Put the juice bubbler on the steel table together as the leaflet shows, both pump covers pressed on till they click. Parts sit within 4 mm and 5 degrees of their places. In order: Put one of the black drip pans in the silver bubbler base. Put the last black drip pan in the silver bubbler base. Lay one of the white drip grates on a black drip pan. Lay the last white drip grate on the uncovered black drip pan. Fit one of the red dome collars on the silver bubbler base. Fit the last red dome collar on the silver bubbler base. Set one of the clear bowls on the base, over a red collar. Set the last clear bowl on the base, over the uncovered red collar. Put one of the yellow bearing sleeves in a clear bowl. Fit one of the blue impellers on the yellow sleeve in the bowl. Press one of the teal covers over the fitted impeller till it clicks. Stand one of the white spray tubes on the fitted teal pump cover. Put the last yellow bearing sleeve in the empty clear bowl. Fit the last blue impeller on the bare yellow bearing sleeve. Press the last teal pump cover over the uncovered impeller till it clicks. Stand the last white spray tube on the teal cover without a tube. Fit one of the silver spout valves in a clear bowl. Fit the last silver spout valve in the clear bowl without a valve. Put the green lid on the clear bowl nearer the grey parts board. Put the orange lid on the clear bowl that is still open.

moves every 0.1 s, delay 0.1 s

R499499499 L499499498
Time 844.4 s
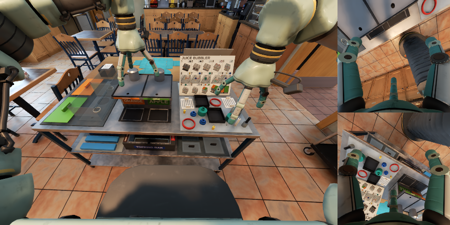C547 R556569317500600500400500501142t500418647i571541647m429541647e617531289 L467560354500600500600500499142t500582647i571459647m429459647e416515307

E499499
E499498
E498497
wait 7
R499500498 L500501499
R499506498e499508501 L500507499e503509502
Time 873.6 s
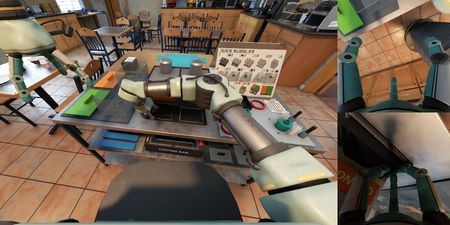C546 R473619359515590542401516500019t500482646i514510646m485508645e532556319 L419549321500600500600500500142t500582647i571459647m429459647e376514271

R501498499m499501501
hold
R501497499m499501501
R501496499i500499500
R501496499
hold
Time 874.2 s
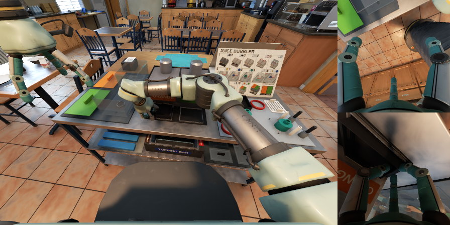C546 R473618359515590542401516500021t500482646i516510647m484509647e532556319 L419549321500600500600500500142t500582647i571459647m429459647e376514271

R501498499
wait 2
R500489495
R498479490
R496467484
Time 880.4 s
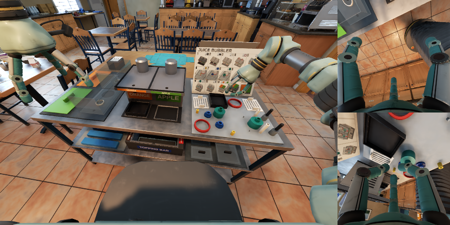C546 R582595373460591505486499401023t500480646i517510647m483510647e611547300 L419549321500600500600500500142t500582647i571459647m429459647e374514271

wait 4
R500498498
hold
hold
R501508498
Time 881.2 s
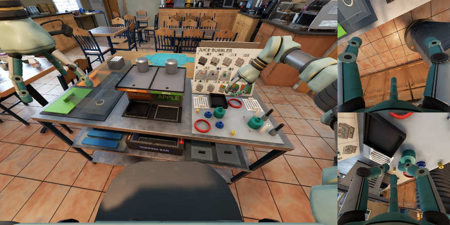C546 R583594373460591505486499401023t500480646i517510647m483510647e611546299 L419549321500600500600500500142t500582647i571459647m429459647e375514271

R501517498
R502529498
R503534499
R503538498
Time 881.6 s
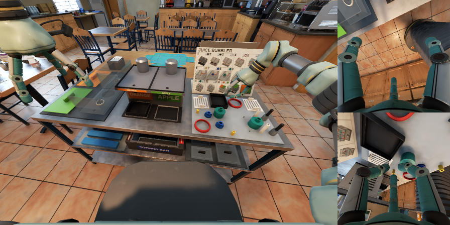C546 R583599373460591505486499401023t500480646i517510647m483510647e612549299 L419549321500600500600500500142t500582647i571459647m429459647e375514271

R503538498
R502534498
R501529499
R500523499
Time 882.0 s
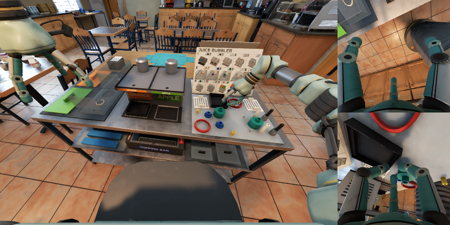C546 R584613373460591505486499401023t500480646i517510647m483510647e612557299 L419549321500600500600500500142t500582647i571459647m429459647e375514271

R499519499
R500511499
hold
R500499499
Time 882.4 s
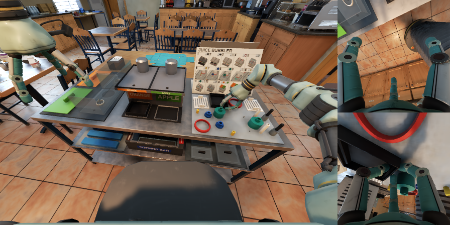C546 R584621373460591505486499401023t500480646i517510647m483510647e612561299 L419549321500600500600500500142t500582647i571459647m429459647e375514271

Rt500504500i496498500m504498500
Rt500505500i495497500m505498500
Ri495497500m505498500
Rt500505500i495497500m505497500
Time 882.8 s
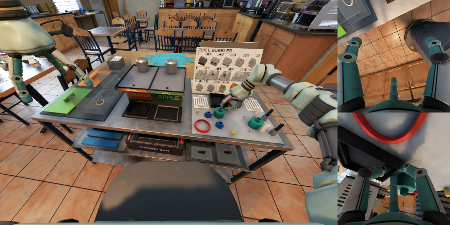C546 R584621373460591505486499401016t500484647i514508647m486508647e612561299 L419549321500600500600500500142t500582647i571459647m429459647e375514271

Rt500499500i499499499m505497500
Rt500499500m505496499
Rm506496499
Rm506496499
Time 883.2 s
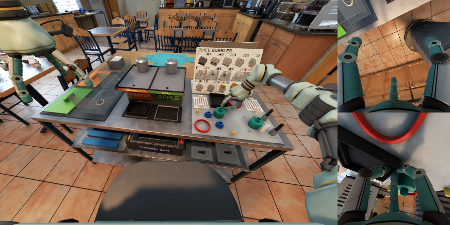C546 R584621373460591505486499401012t500483647i512507647m490506647e612561299 L419549321500600500600500500142t500582647i571459647m429459647e375514271

Rm506496499
Rt500511495i488493493m513491491
Rt500521489i476487484m524485480
Rt500528483i470483476m530481470
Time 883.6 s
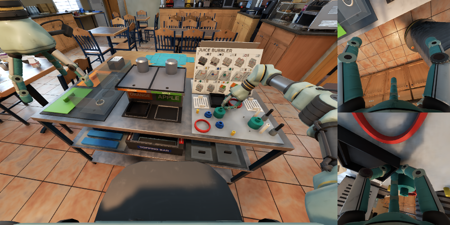C546 R584621373460591505486499401005t500485646i508505644m496505646e612561299 L419549321500600500600500500142t500582647i571459647m429459647e375514271

Ri473484477m527481472
Rm527481473
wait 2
R500488498
R500477498501501500500
R499464498501506500500
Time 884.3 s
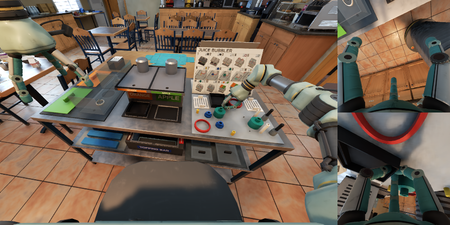C546 R584621373460591505486499401003t500486646i507505644m497505646e612561299 L419549321500600500600500500142t500582647i571459647m429459647e375514271

R499459498500512500500m528481472
R498458497500517500500
R497460496500520500500
R493465493501522500500
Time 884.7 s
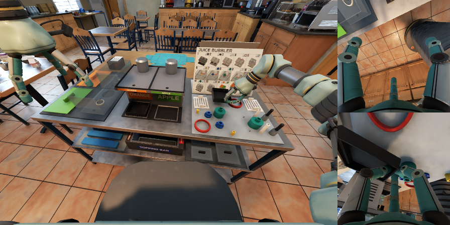C546 R584608373461591510474500403003t500486646i507505644m497505646e615555296 L419549321500600500600500500142t500582647i571459647m429459647e375514271

R488470491500523501500
R482478487500523501500
R476484484500522501500
R471491480500522500500
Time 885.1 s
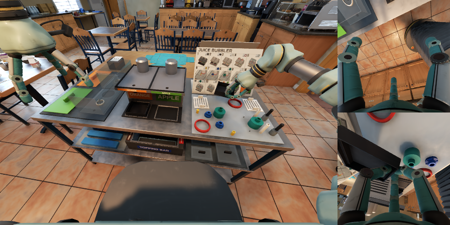C546 R581597371465591521449500414003t500486646i507505644m497505646e621551291 L419549321500600500600500500142t500582647i571459647m429459647e375514271

R467495478500522500500
R464498477500523500500
R464499477500523501500
R464500477500523501500
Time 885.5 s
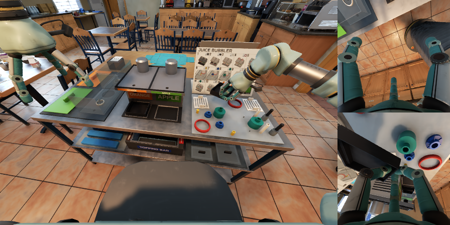C546 R570596364472591530427500431003t500486646i507505644m497505646e624551287 L419549321500600500600500500142t500582647i571459647m429459647e375514271

R464500477500523501500
R463500476500523500500
R464500476500523500500
R463500476500522500500
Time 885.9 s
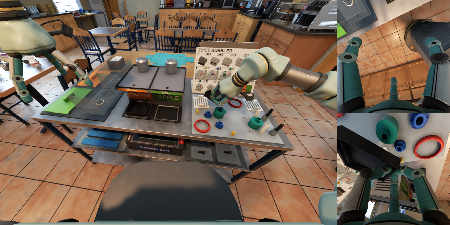C546 R557596356481591536411500454003t500486646i507505644m497505646e622550290 L419549321500600500600500500142t500582647i571459647m429459647e375514271

R464500477500522500500
R464500477500523500500
R464500477500523500500e466490528
R464500477500522500500e463489528
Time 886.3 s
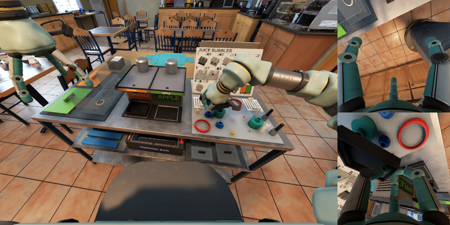C546 R545597349492591540402500480003t500486646i507505644m497505646e614548297 L419549321500600500600500500142t500582647i571459647m429459647e375514271

R466499479500521500500e460489527
R472499482500518500500e463493523
R478499485500515500500e469495518
R488500490e481497510
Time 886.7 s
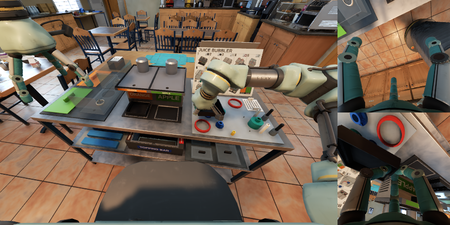C546 R533597341503591541400500507003t500486646i507505644m497505646e601544307 L419549321500600500600500500142t500582647i571459647m429459647e375514271

R495500495
R500499499500501500500
R501498499
hold
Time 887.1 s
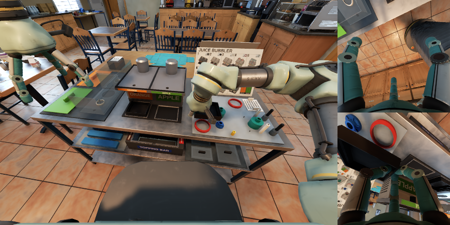C546 R529597339506591541401500514003t500486646i507505644m497505646e596543309 L419549321500600500600500500142t500582647i571459647m429459647e375514271

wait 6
R501499500
hold
hold
hold
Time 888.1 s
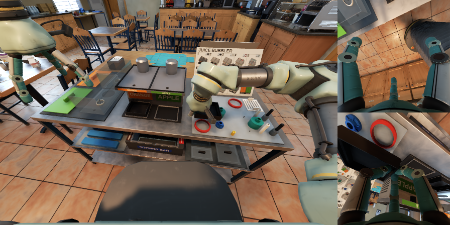C546 R530597339506591541401500514003t500486646i507505644m497505646e596543309 L419549321500600500600500500142t500582647i571459647m429459647e375514271

R492502501
R481505503
R469510506500501499500
R461512508500501498500
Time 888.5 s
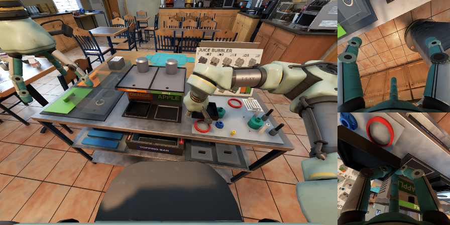C546 R525599340506591541401500514003t500486646i507505644m497505646e593544311 L419549321500600500600500500142t500582647i571459647m429459647e375514271

R453515510500501498500
R447516511501501498500
R444517512501502498500
R444518513
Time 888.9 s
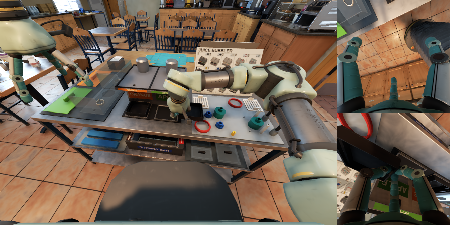C546 R509605344509591540401503516003t500486646i507505644m497505646e576547318 L419549321500600500600500500142t500582647i571459647m429459647e375514271

R447518516501501498500
R452518519
R461516521
R469514521
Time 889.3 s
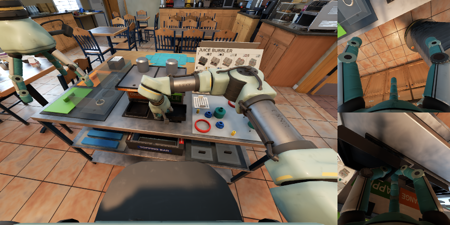C546 R490612351512591540402505518003t500486646i507505644m497505646e555551321 L419549321500600500600500500142t500582647i571459647m429459647e375514271

R478511518
R484508514
R491504508
hold
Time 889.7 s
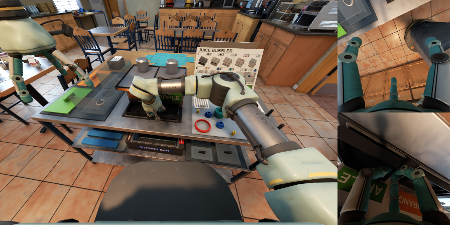C546 R482616357512591540402505518003t500486646i507505644m497505646e545556321 L419549321500600500600500500142t500582647i571459647m429459647e376514271

hold
hold
hold
hold
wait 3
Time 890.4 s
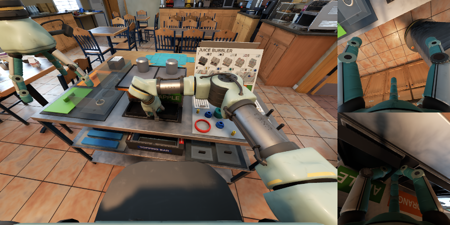C546 R481616358511591541402505517003t500486646i507505644m497505646e544556321 L419549321500600500600500500142t500582647i571459647m429459647e376514271

R501500499
R502502500
R502504500499500500500
R502505500
R502505499
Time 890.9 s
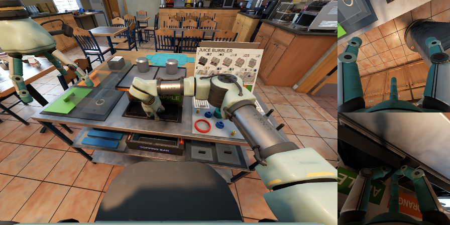C546 R482618358511591540402505517003t500486646i507505644m497505646e544557321 L419549321500600500600500500142t500582647i571459647m429459647e375514271

R501505499
R501505499
R501504499
hold
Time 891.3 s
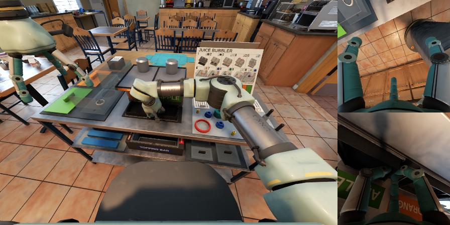C546 R482620359511591540402504517003t500486646i506505643m496505646e544559321 L419549321500600500600500500142t500582647i571459647m429459647e375514271

R501498499
hold
hold
hold
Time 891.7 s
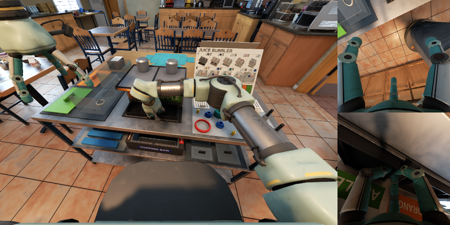C546 R482620359511591540402505517003t500486646i506505643m497505646e544559321 L419549321500600500600500500142t500582647i571459647m429459647e375514271

R501498498
hold
Rt500519489i481488485m521486482
Rt500506498i494496497m507495496
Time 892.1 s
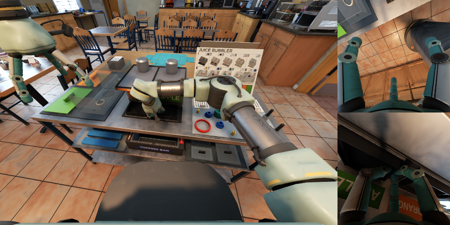C546 R482620359511591540402505517003t500486646i506505643m497505646e544559321 L419549321500600500600500500142t500582647i571459647m429459647e375514271

Rt500499500i501500500m499500500
Rt500498500i502501500m499501500
Rt500497499i503501499m498501499
Rt500497499i503502499m497502499
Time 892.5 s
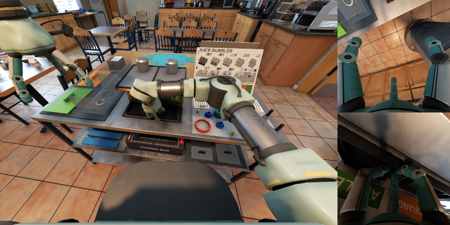C546 R482620358511591540402505517008t500483647i508506644m494506646e544559321 L419549321500600500600500500142t500582647i571459647m429459647e375514271

Ri502501500
Rt500499500m497501500
Rt500501501i503501502m492503501
Ri504502502
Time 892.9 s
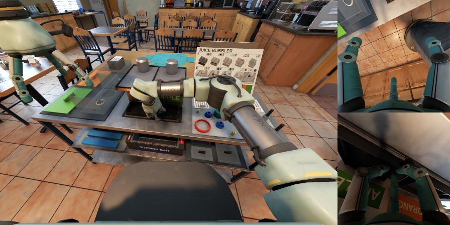C546 R482620358511591540402505517013t500480646i511507644m491508646e544559321 L419549321500600500600500500142t500582647i571459647m429459647e375514271

R501498499i504502502m494502501
R501497499i503501502
R501496499m498500500
Rt500499500i502500501
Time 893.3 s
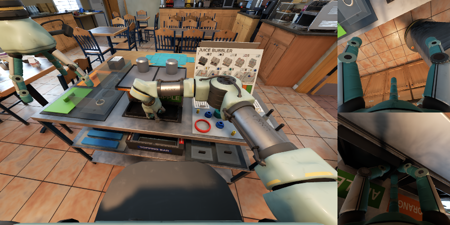C546 R482619358511591540402505517020t500482647i515509646m485510647e544558321 L419549321500600500600500500142t500582647i571459647m429459647e375514271

Ri501500500
hold
hold
R500489495
R499478490
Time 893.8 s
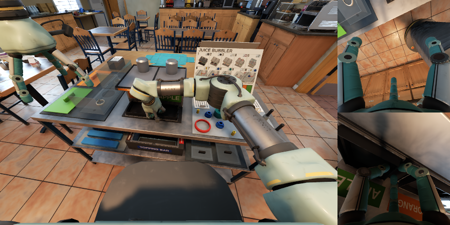C546 R482619358511591540402505517022t500481647i516509647m484510646e544558321 L419549321500600500600500500142t500582647i571459647m429459647e375514271

R497465484
R499459480t500503500i498499500m502498500
R512460476t500505498i494497498m505497498
R529466474t500502500i498499500m502499500
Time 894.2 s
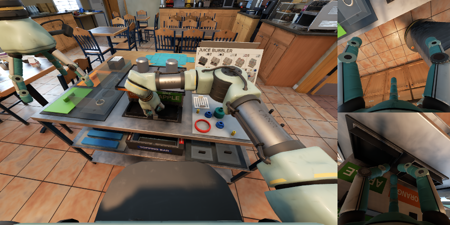C546 R481607353511591540402505517020t500482647i515509647m484509646e544551321 L419549321500600500600500500142t500582647i571459647m429459647e376514271

R547477473t500505498i494497497m505497498
R556484474t500499501i501501501m499500501
R562490477i502501501
R563492481
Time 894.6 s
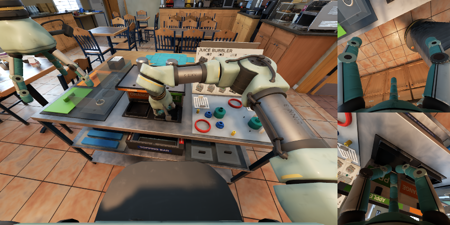C546 R496599344511591540402504517013t500485646i512507646m487507646e557543320 L419549321500600500600500500142t500582647i571459647m429459647e375514271

R563494488500505499500
R561494494500511499500
R560495501501517498500
R560496505502520498500
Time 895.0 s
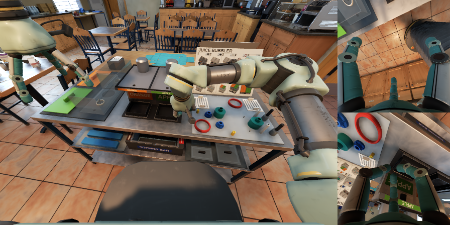C546 R518597340514591540403505525016t500484647i514508647m486508646e578541317 L419549321500600500600500500142t500582647i571459647m429459647e375514271

R561497510502522497500
R561497514502523498500
R560497517502523498500
R560498517503523498500
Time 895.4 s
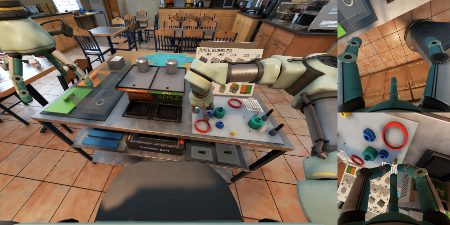C546 R540596344527589536413506549016t500484647i514508647m486508646e592540311 L419549321500600500600500500142t500582647i571459647m429459647e375514271

R559498517503523497500
R559498517503523497500
R559497517502522498500
R559498517502522498500
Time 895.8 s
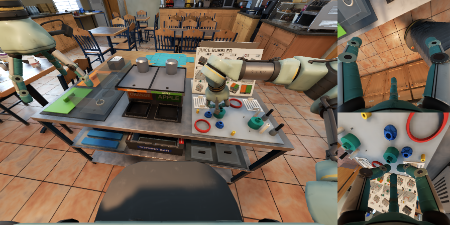C546 R561596350539587530431506572016t500484647i514508647m486508646e602540305 L419549321500600500600500500142t500582647i571459647m429459647e375514271

R559498518503522498500
R559498518503523497500
R559498517503523497500
R558497517503523497500
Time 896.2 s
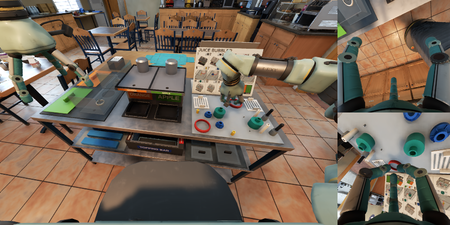C546 R583596357548586520454506588016t500484647i514508647m486508646e608540301 L419549321500600500600500500142t500582647i571459647m429459647e375514271

R559498517503522498500
R559498518503522498500
R559498518502522498500
R558498517502522497500
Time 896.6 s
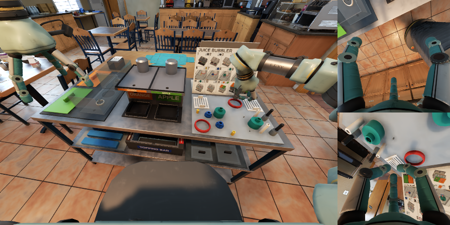C546 R604595363554584508480504598016t500484647i514508647m486508646e611541299 L419549321500600500600500500142t500582647i571459647m429459647e375514271

R556501516503522497500
R552507514503521497500
R543516510503517498500
R531522507502511499500
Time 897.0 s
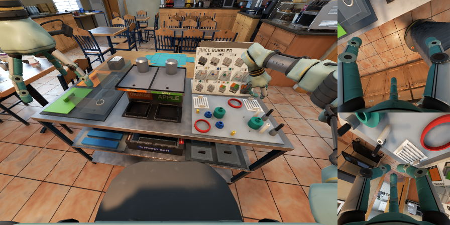C546 R624597368557582494508502600016t500484647i514508647m486508646e608544302 L419549321500600500600500500142t500582647i571459647m429459647e375514271

R519525502
R510522500501502499500
R504513498
R500505499
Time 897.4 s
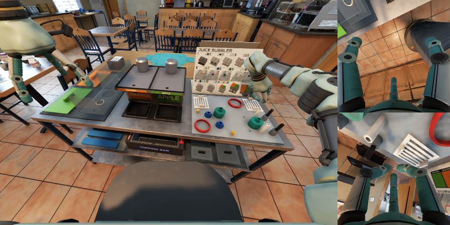C546 R631605369557582491515500599017t500484647i514508647m486508646e606551304 L419549321500600500600500500142t500582647i571459647m429459647e375514271

R499500499
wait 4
R499498498
hold
R499498498
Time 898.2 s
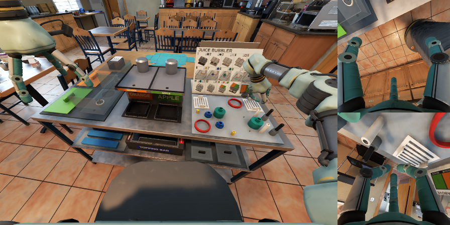C546 R631606369557582491515500599017t500484647i514508647m486508646e606552304 L419549321500600500600500500142t500582647i571459647m429459647e375514271

hold
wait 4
R500509500
R501520501500499501500
R501530502
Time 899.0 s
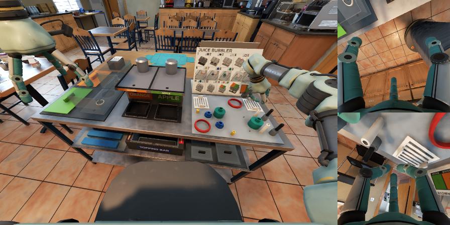C546 R631608369557582491515500599016t500484647i514508647m486508646e606552304 L419549321500600500600500500142t500582647i571459647m429459647e375514271

R502531502
R501528500
R500523499
R500513498
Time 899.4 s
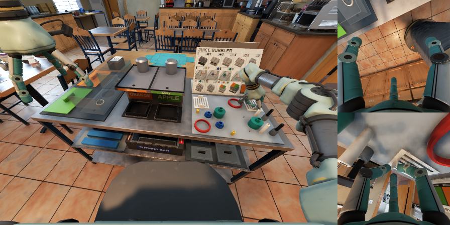C546 R631619370556582492514500599017t500484647i514508647m486508646e604559305 L419549321500600500600500500142t500582647i571459647m429459647e375514271

hold
R500500498
Rt500505500i498498501m503498500
Ri497498501m504498500
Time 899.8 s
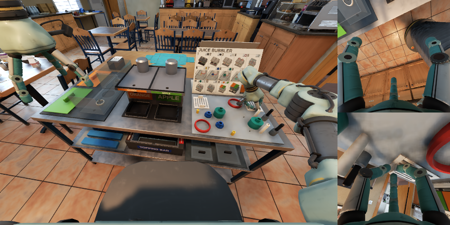C546 R631621370556582492514500599016t500484647i513508646m486508646e604561305 L419549321500600500600500500142t500582647i571459647m429459647e375514271

Rt500506500i497497501m504498500
Rt500506500i496497500m501500500
Rt500501500i495496500
Rt500500499i495496499
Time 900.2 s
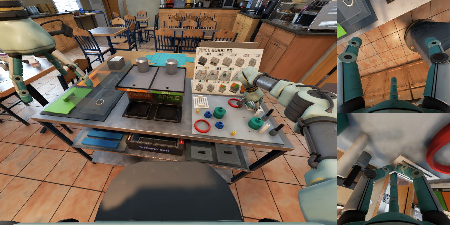C546 R631622370556582492514500599008t500489648i510507648m488507647e604561305 L419549321500600500600500500142t500582647i571459647m429459647e375514271

R501499499t500504498i497497498m502498499
Rt500515493i487491491m514491492
Rt500525486i476485480m525485482
Rt500529480i470480471m530481474
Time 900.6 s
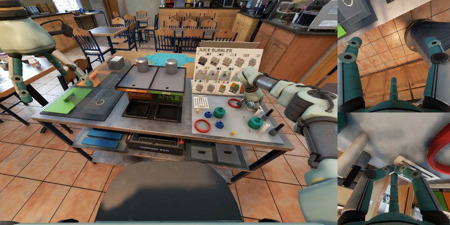C546 R631622370556582492514500599003t500490647i506506646m492506645e604562305 L419549321500600500600500500142t500582647i571459647m429459647e375514271

Rm526481476
Rt500527481i472479473
Rt500527482i473479473m525481477
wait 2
R500488499
R500477499500499500500
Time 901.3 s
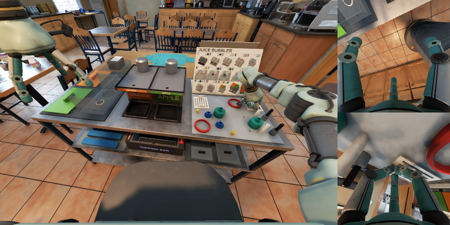C546 R631622370556582492514500599001t500492646i505506646m494506645e604562305 L419549321500600500600500500142t500582647i571459647m429459647e375514271

R500464498500496500500i473478474m524480477
R499459497500492500500
R497455496500486500500
R494454495500482500500
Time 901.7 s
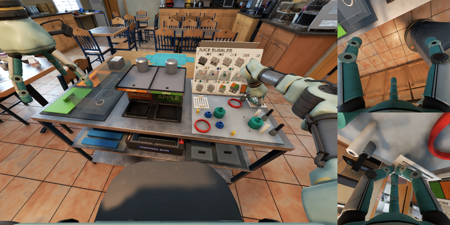C546 R631612370557582494510500600000t500491646i505506646m494506645e607555303 L419549321500600500600500500142t500582647i571459647m429459647e375514271

R486460492500479500500i474477473m524479477
R477468489500478500500
R466481485500478500500
R458490482500479500500
